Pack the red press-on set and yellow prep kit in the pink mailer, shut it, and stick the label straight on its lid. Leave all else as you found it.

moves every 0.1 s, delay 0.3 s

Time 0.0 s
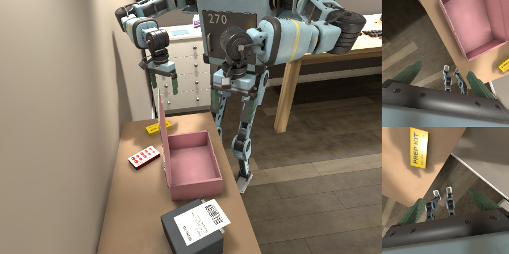C537 R463617475500600500419500559110e423553539 L527601399500600500418500557110e602548416

hold
B500501500
B501504499
B502507499
B504511498
B505515497
B506518496
B506521496
B507524496
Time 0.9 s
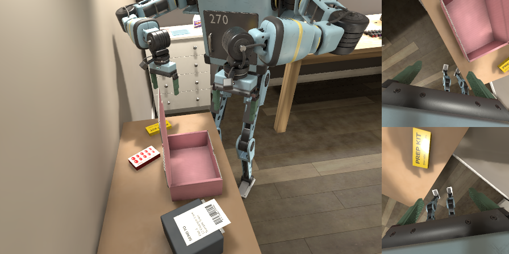C537 R465617472500600500419500559110e426553536 L528601396501600500418501558110e604548412

B508527495
B509529495
B510531494
B511533494
B511535493
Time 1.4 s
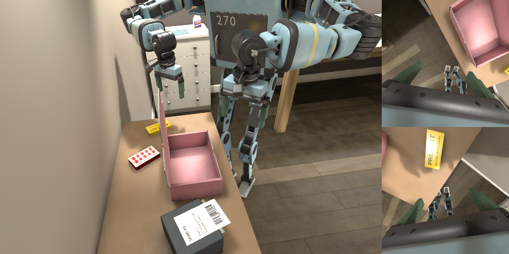C537 R472617463500600500420500560110e434553527 L534601386500600500419501559110e610548400

B511536493
B512538493
B512538493
B512538493
B512538493
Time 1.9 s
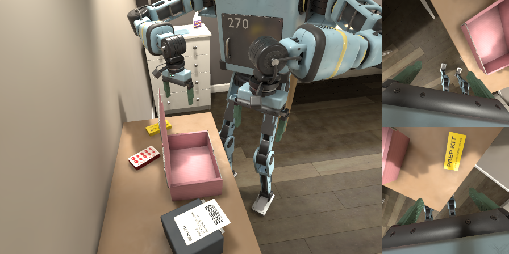C537 R482617449500600500422500562110e446553513 L542601370500600500421501561110e619548382

B512538493
B511537493
B511536493
B511534493
B510532494
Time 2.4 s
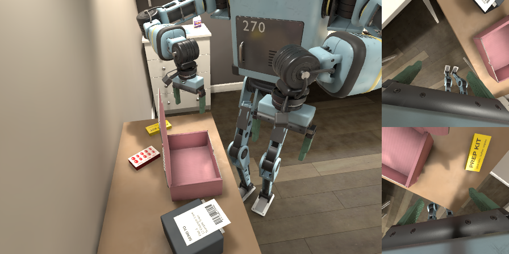C537 R493617433500600500424500565110e459553499 L551601352500600500423501563110e628548363

B509530495
B509529495
B508526495
B507523495
B506520496
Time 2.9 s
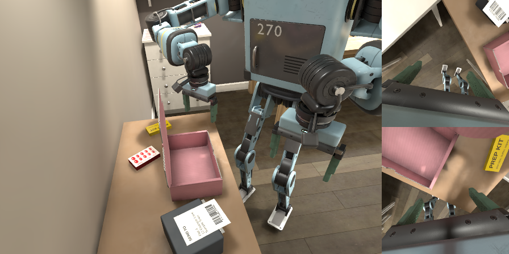C537 R502617419500600500425500566110e469553486 L558601337500600500424501565110e635548346

B506517497
B504513498
B503509498
B502506499
hold
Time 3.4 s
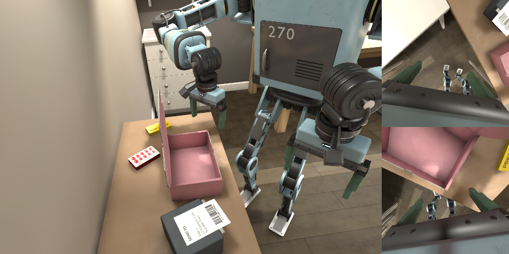C537 R507617411500600500426500567110e474553478 L562601328500600500425500566110e639548336

hold
hold
R492501505499502501468
R484502511498504503500
R475502519496506504500
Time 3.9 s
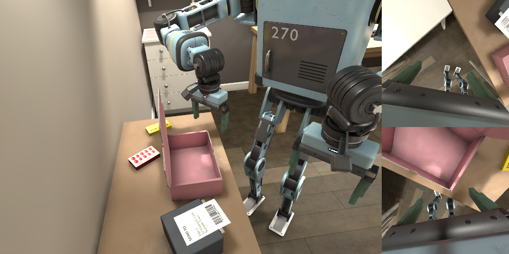C537 R508617409500600500426500568110e475553477 L563601326500600500425500567110e639548335

R467503526495508505500
R463504531495509505500
R463505533496508505500e495493546
R461504533496507504500e497491544
R460503531497507504500e500492542
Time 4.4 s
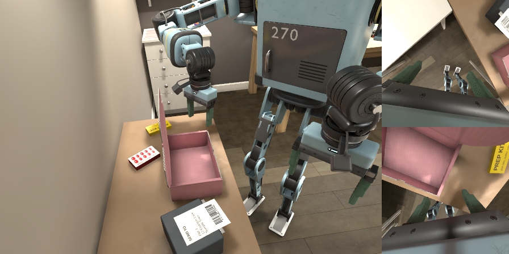C537 R496618419493600494434499575078e472552495 L563601326500600500425500567110e639548335

R459501529498507503500e502493538
R458499526498507502500e504491533
R458507522499507502500
R461516516499507502500
R473528508
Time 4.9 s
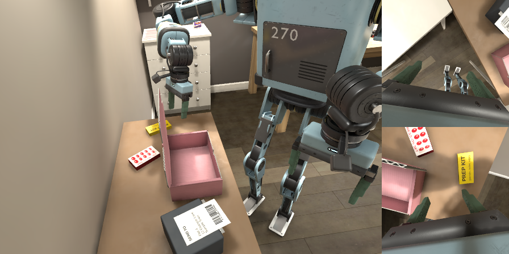C537 R474619436485598490445500583078e472547517 L563601326500600500425500566110e639548335

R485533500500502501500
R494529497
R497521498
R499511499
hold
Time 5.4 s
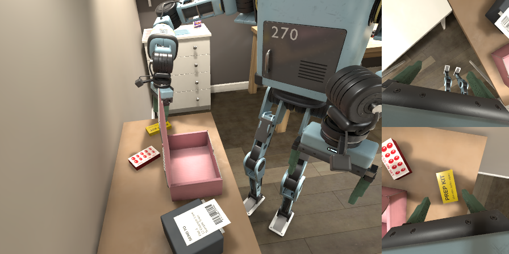C537 R459632442482598491452500588078e473552518 L563601326500600500425501567110e639548335

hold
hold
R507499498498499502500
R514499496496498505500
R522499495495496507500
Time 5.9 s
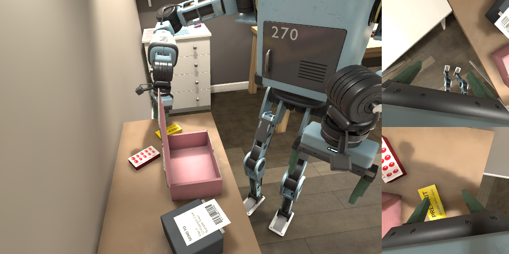C537 R459636441482598490452500588078e473553517 L563601326500600500425501567110e639548335

R526499494495495508500e500502501
R522499494496496508500
R516499495497497506500
R508499498
hold
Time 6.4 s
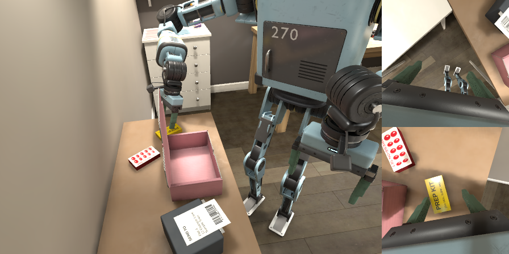C537 R469635439472594482447500585078e474554518 L563601326501600500425501567110e639549335

hold
R498507498
R497512497
R497515496
R496515495
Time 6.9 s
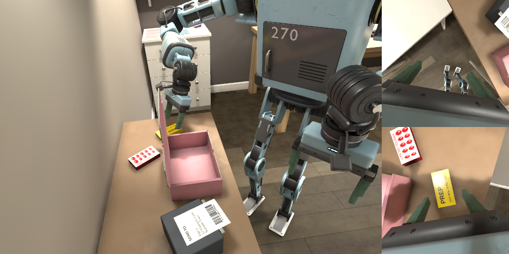C537 R472635438469593480445500584078e474555518 L563601326500600500425501567110e639548335

R497511497
R498507498
R499504499
R499503500500500500469
hold
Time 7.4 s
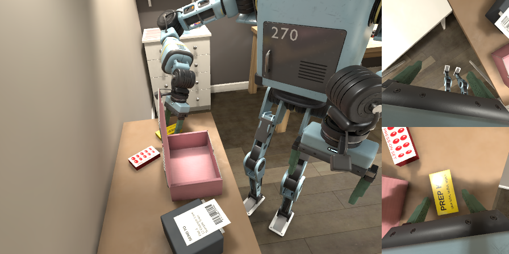C537 R470642436469593480445500584078e474559515 L563601326500600500425501567110e639548335

R499501500
hold
hold
hold
R500500500500500500497
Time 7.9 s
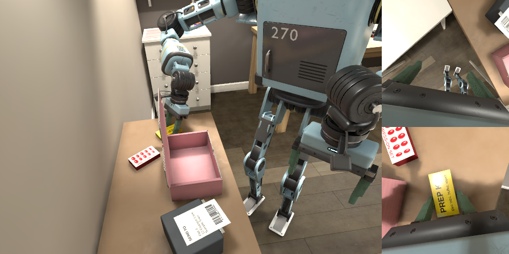C537 R469644435469593480445500584049e474559514 L563601326500600500425501567110e639548335

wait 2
R500491500500500500496
R501481500
R503471501500503500500
R507466503500506500500e497486504
R520467504501511500500
R534474503501515500500
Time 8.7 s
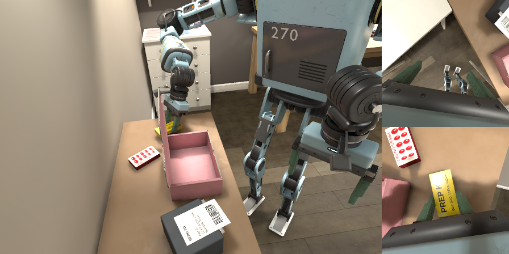C537 R470636436468593480446500584049e474556516 L563601326500600500425501567110e639548335

R541482493501515500500
R540487481501513500500
R534489469501511499500e502511448
R525489461500509500500e504507446
R516487456500507500500
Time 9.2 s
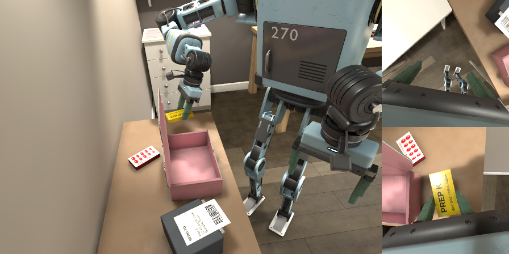C537 R487623433465593489468499595049e473557506 L563601326500600500425501567110e639549335

R510487454500506500500
R503486452499505500500
R500490453499504500500
R497497455499503500500
R495504461499503500500e513499469
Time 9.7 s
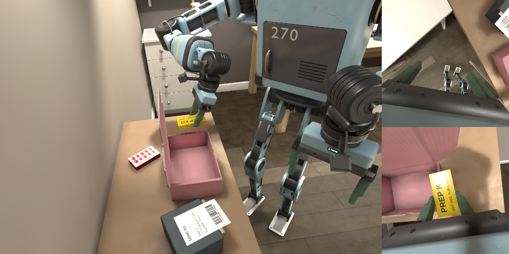C537 R495616409463593494482499598049e477559478 L563601326500600500425501567110e639548335

R495511475499502500500e510501481
R497514489499501501500e506505492
R499510497
R500504500499500500500
hold
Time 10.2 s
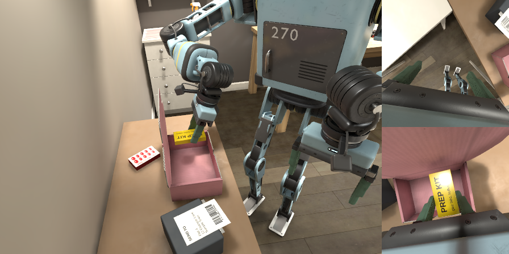C537 R493619392463593495487500599049e483560465 L563601326500600500425501567110e639548335

hold
R498510503500501500500
R496521504
R496531503500501500500
R498536502
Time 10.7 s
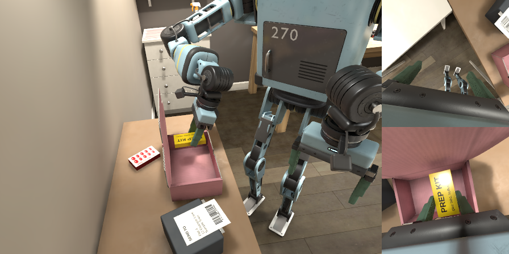C537 R492621392463593495487500599049e483561465 L563601326500600500425500567110e639548335

R500534501e507513499
R500528500500500500500e506509497
R501520499
R501515500500500500512
R500507500
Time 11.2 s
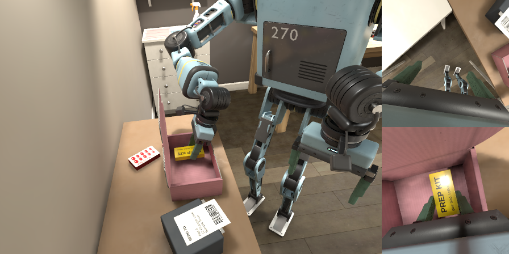C537 R491638393463593495488500599049e486569466 L563601326500600500425501567110e639548335

hold
hold
hold
hold
R499490500
R499477500
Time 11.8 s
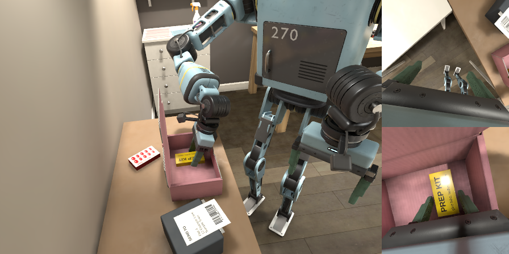C537 R492642393463593495488500599061e487571465 L563601326500600500425501567110e639548335

R500464500
R500458502e489480502
R498464512501500497500
R496477525501500494500
R495489535501500492500
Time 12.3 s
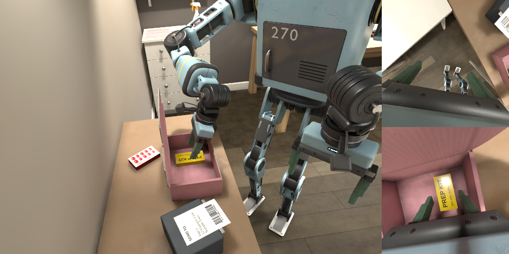C537 R491628394463593495488501599061e484565466 L563601326500600500425500567110e639548335

R495498538501500491497
R497512526501500493497
R499523512501500497497
R500525504501500499497e503507502
R500520501
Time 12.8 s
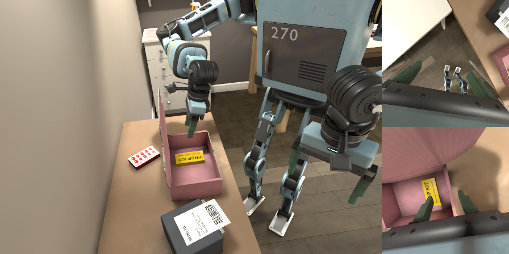C537 R490624409475597496488501599058e477562483 L563601326500600500425501567110e639548335

R499511500500500500497
hold
R500500499500500500497
hold
R500500500500500500497
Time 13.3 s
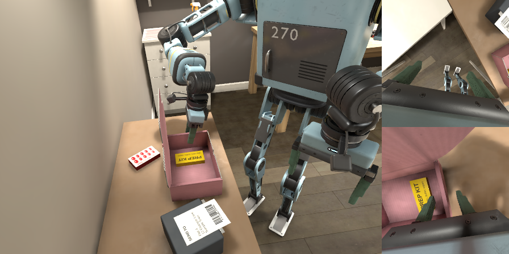C537 R489633411476597497488500599052e478565483 L563601326500600500425501567110e639548335

hold
R500500500500500500497
hold
R500500500500500500497
hold
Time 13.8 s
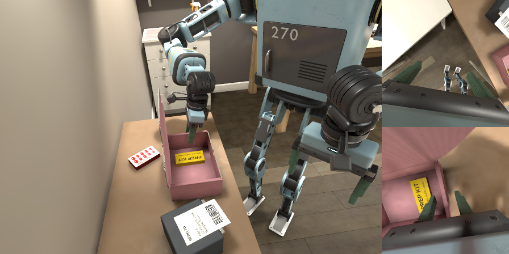C537 R489632410476597497488500599043e478565483 L563601326500600500425501567110e639548335

R500500500500500500497
hold
R500500500500500500497
hold
R500500500500500500497
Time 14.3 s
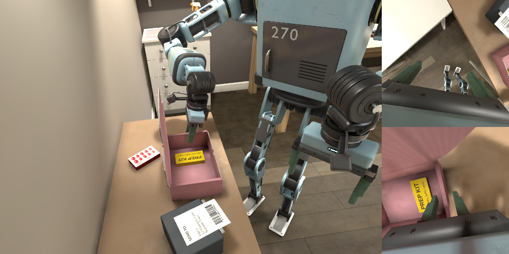C537 R489632410476597497488500599037e478565483 L563601326500600500425501567110e639548335

hold
R500500500500500500497
hold
R500500500500500500497
hold
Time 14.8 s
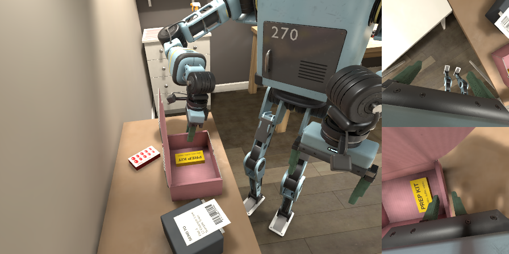C537 R489632410476597497488500599028e478565483 L563601326500600500425501567110e639548335

R500500500500500500497
hold
R500500500500500500497
hold
R500500500500500500497
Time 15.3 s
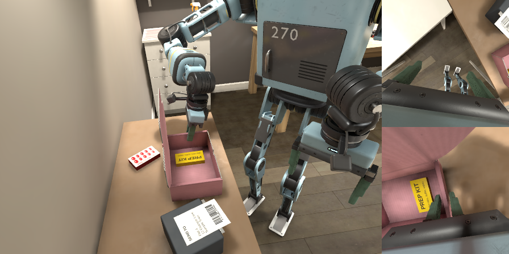C537 R489632410476597497488500599022e478565483 L563601326500600500425501567110e639548335

hold
R500500500500500500497
hold
R500500500500500500497
hold
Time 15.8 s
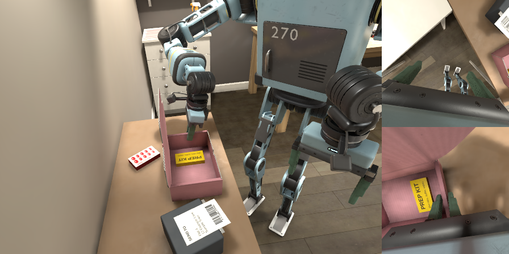C537 R489632410476597497488500599013e478565483 L563601326500600500425501567110e639548335

R500500500500500500497
hold
hold
hold
R500501500
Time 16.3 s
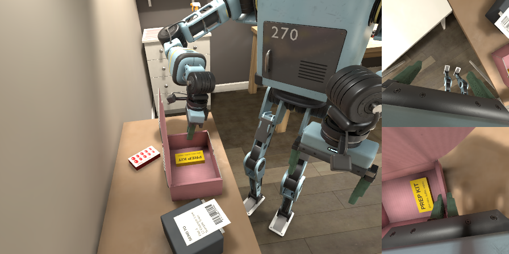C537 R489632410476597497488500599009e478565483 L563601326500600500425501567110e639548335

R501501499
R506501495
R511501491
R515501489
R516500488
R515500489
R513500490500500500523
R508500494
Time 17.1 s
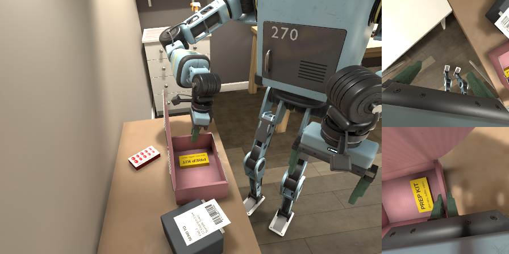C537 R495633406476597497488500599009e480567478 L563601326500600500425501567110e639548335

hold
hold
hold
hold
R500492500
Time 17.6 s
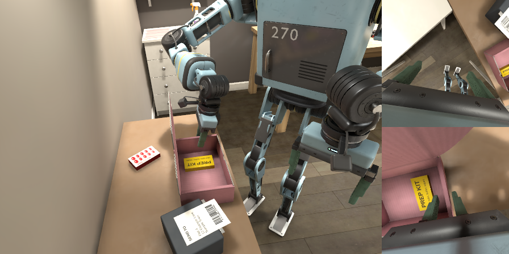C537 R499633403476597497488500599032e482568474 L563601326500600500425501567110e639548335

R500483500
R499474500e493486500
R499470501e493484499
R500474500e495488499
R500482500500500500500e497492499
R500491500
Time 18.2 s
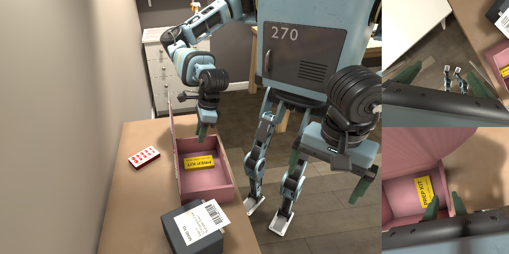C537 R498624403476597497488500599032e480563474 L563601326500600500425501567110e639548335

hold
hold
hold
R493496503500496499540
R485490507499493497540
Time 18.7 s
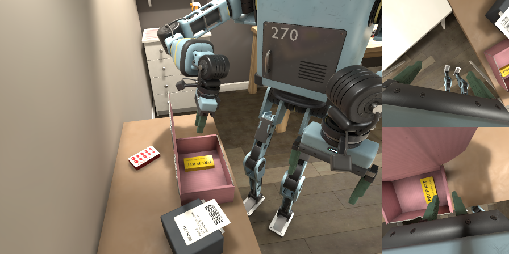C537 R499618403476597497488500599032e479561474 L563601326500600500425501567110e639549335

R481479514499491497540
R480469520500490497534
R479462522500490497500
R478461522500490496500
R473461519500490496500e491476530
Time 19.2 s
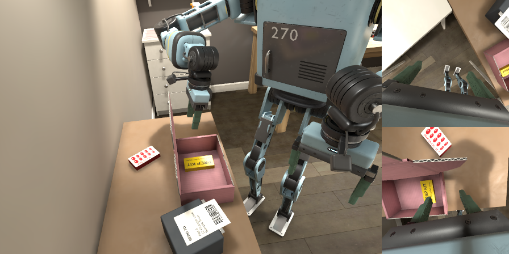C537 R491609409481598493475502597081e474555484 L563601326500600500425500567110e639548335

R468464515501489497500e494477525
R461474506501487497500
R456487497502486497500
R457505487502487498500
R461518478502487498500
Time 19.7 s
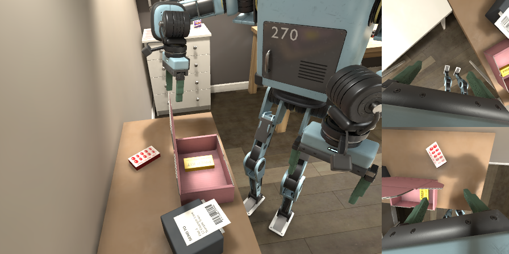C537 R475589418489599490456504590086e470544498 L563601326500600500425500567110e639548335

R467530475502488499500
R474537474502489500500
R479542475502490500500
R483544477502490500500
R487549480502489500500e512515468
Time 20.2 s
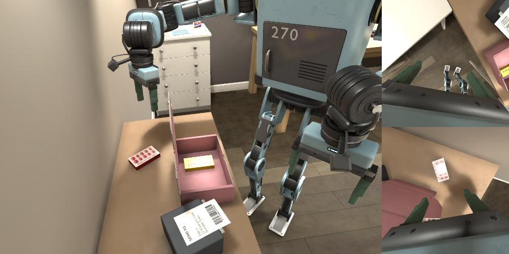C537 R455600407495600492436503577086e472548487 L563601326500600500425501567110e639548335

R491550483502489500500
R495548488501492501500
R498544493501495501500
R500535497
R500524499500499501500
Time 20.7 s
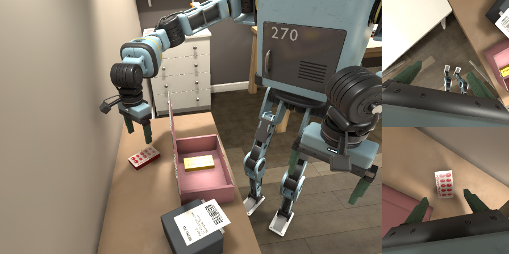C537 R448625398497600495423501564086e479557470 L563601326500600500425501567110e639549335

R500512500
R500504500
hold
hold
R500506499
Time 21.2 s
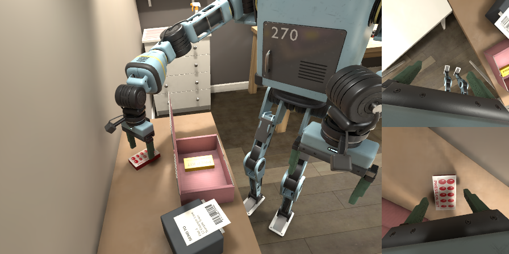C537 R447636397496600496422500562086e483562466 L563601326500600500425501567110e639548335

R500512499
R500516499
R499515499
R499511499500499500500
R499507500
R500504500
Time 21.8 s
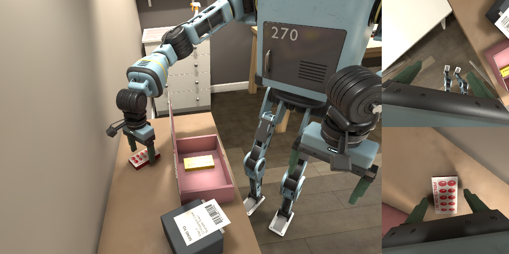C537 R447641397496600496422500562086e485564463 L563601326500600500425501567110e639549335

R500503500500500500469
hold
R500501500
hold
hold
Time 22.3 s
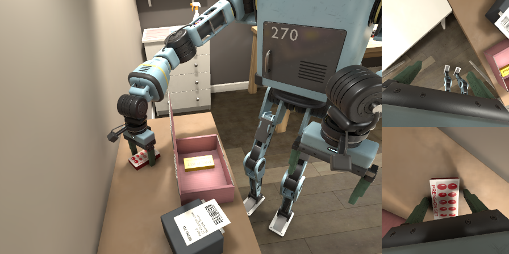C537 R447644397497600496421500562069e487565461 L563601326500600500425501567110e639548335

hold
R500491500
R500479501500501499500
R498468507500504498500e485484516
R497463515501506497500e482481522
R497463527501508496500
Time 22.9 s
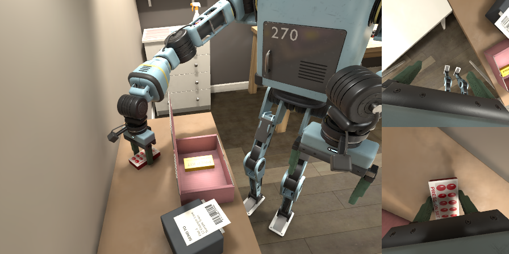C537 R447641397496600496421500562059e485564464 L563601326500600500425500567110e639549335

R500467538502509495500
R506472544502509495500
R513476546502509496500
R522481545502510496500
R530484541501510496500e494491549
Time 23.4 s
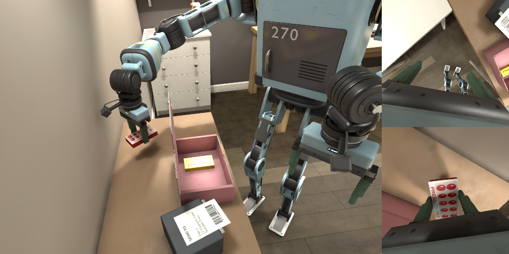C537 R447623410502600498431503572059e474555484 L563601326500600500425500567110e639548335

R538488535501509497500
R545492528501509498500
R550494517501509498500
R552496507501509498500
R552499494501509499500
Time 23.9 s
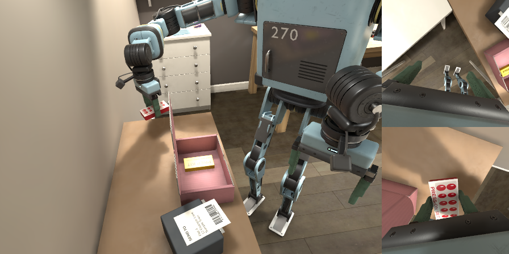C537 R463614432507600498445505583059e472552509 L563601326500600500425500567110e639548335

R550500484501509500500
R546500473501508500500e500508466
R540500465501508500500
R532500458500507501500
R525501453500507502500
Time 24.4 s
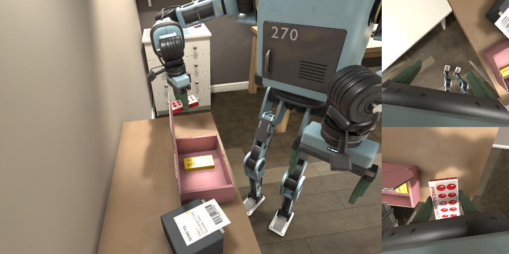C537 R490612430508600499460504591059e472555504 L563601326500600500425501567110e639548335

R518501450500506502500
R512501448500506502500
R506501447500506502500
R501502447499505503500e520496452
R496503447499505503500e522493455
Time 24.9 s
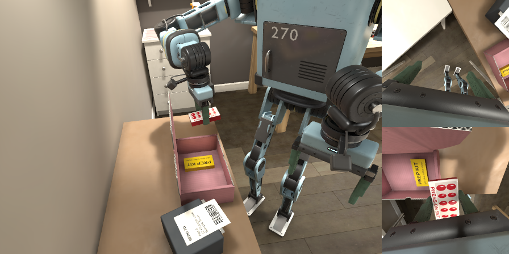C537 R504613405505600499472502596059e478559475 L563601326500600500425501567110e639548335

R491505447499505503500
R488508451500505504500
R487512457500505504500
R489514470499505504500
R491514483499504503500
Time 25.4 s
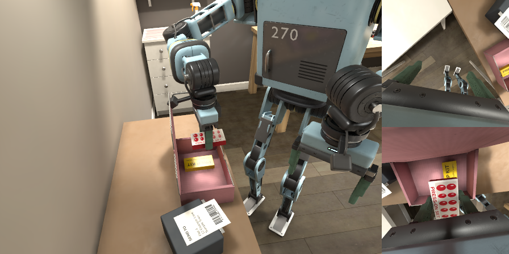C537 R502615376500600499482501598059e492557450 L563601326500600500425501567110e639548335

R495509494499502502500
hold
R499500500
hold
hold
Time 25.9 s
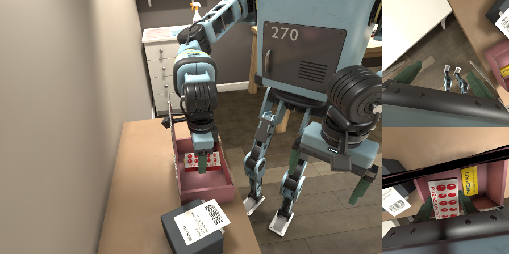C537 R498620365495600499489500599059e499557442 L563601326500600500425501567110e639548335

R499510500
R498521500500501500500
R499531500
R499535500
R500534500
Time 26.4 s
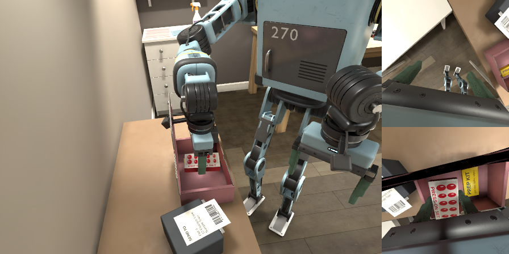C537 R498623365495600499489500599059e501559441 L563601326500600500425501567110e639548335

R500528500500500500500
R501520499
R500514500500500500510
R500507500
hold
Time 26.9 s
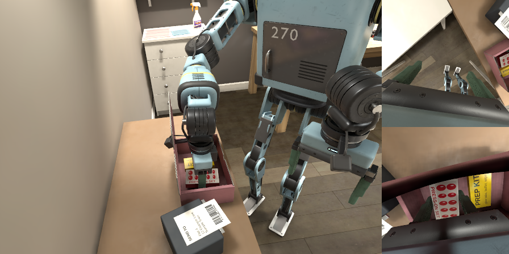C537 R497640365495600499489500599059e508566439 L563601326500600500425501567110e639548335

hold
hold
R500500500
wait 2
R500490500e493493502
R500479500e487489504
R499466500e483485505
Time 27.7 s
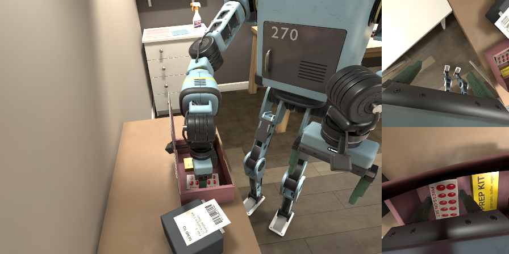C537 R497643365495600499489500599069e509567439 L563601326500600500425501567110e639548335

R501458501500499500500
R501451503499495501500
R502452507499491501496
R504459516499487502500
R506466524498484502496
